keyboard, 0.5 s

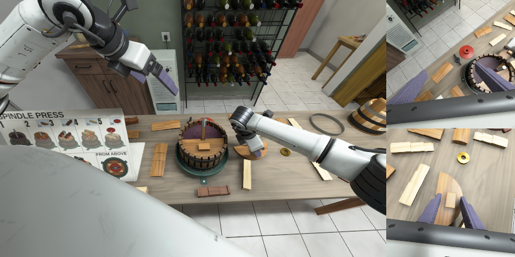R 278 529 324, 49 87 10, 19 0 -98, 50. L -117 250 401, 28 84 47, 86 0 -50, 128. Base. Camera 565, 0 76 64, 100 0 0

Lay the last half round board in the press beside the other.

R> d1 f3 x40
